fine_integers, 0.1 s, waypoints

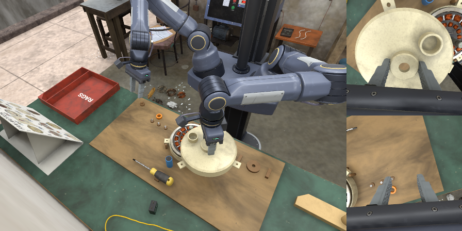R 449 -289 1045, 29 -7 -95, -23 -97 0, 46. L 540 107 1071, 0 0 -100, -74 -67 0, 52. Base. Camera 917 270 1673, -52 -41 -75, -56 83 -7
44917,-28932,104536,30476,-3527,4618,4614,53978,10680,107125,-28692,12719,10,5153,0,0,0

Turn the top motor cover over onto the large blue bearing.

44883,-28873,104556,30526,-3458,4626,4614,51314,6762,107355,-31022,4758,84,4152,-6,-71,-11
